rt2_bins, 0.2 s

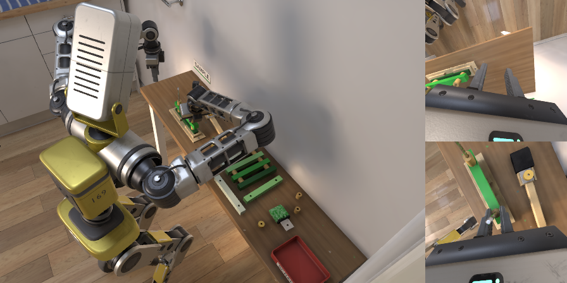R 421 43 87, 22 36 -91, 86 -52 0, 16. L 461 304 141, 0 0 -100, 72 69 0, 38. Base. Camera -201 -595 973, 50 43 -76, 67 -74 2

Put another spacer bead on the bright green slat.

0 128 128 128 129 128 128 183 128 128 128 128 128 128 167 128 128 128
